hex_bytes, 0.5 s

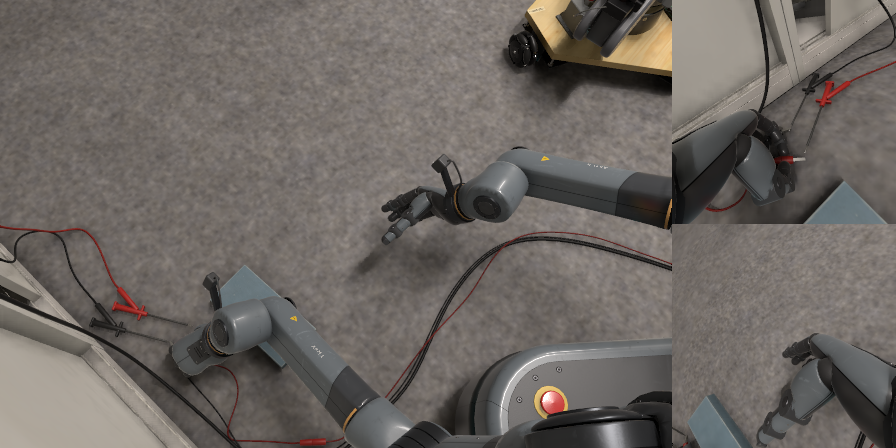R 112 941 376, -77 52 -36, 14 69 71, 96, tips 17 -13 122, 29 106 123, 6 107 125, -18 107 121. L -240 1067 187, -4 96 29, 83 -13 55, 1, tips 17 -32 108, 25 -54 110, 6 -44 68, -13 -42 61. Camera 1074, 1 93 37, 100 -2 0

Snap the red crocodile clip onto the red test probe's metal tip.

8008008008008008000008008008008008008008008008008008008008197C581E800800800FFF800800800800800800800800800800800800
